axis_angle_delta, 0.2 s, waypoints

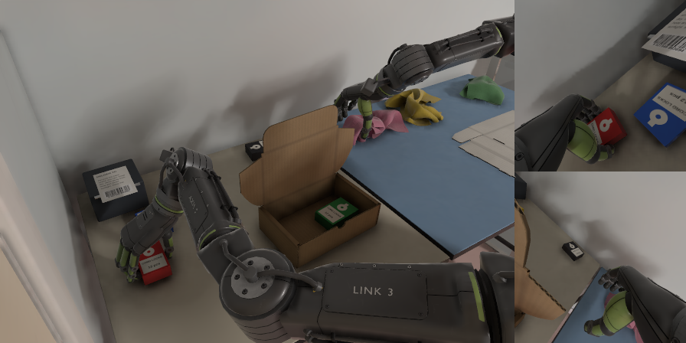R 524 -207 129, 9 -2 -100, 98 -20 10, 72, tips 15 4 125, 21 91 125, 4 90 126, -13 91 122, -28 93 108. L 646 328 22, 0 0 -100, -41 -91 0, 50, tips 15 -12 124, 21 -76 126, 4 -76 125, -13 -76 121, -28 -90 109. Base. Camera 121 574 616, 55 -60 -59, -75 -66 -3

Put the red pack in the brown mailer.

right position: 0.0 0.0 0.0; gripper: 7.2; thumb: 0.0 0.0 0.0; index: 0.0 0.0 0.0; middle: 0.0 0.0 0.0; ring: 0.0 0.0 0.0; little: 0.0 0.0 0.0
left position: -0.1 -0.3 3.1; rotation: 0.00 0.03 -1.00 2.5; gripper: 3.5; thumb: 0.0 -1.4 -0.2; index: 0.0 0.9 -0.1; middle: 0.0 0.3 0.0; ring: 0.0 0.2 -0.1; little: 0.0 0.0 0.0
base: 0.0 0.0 0.0
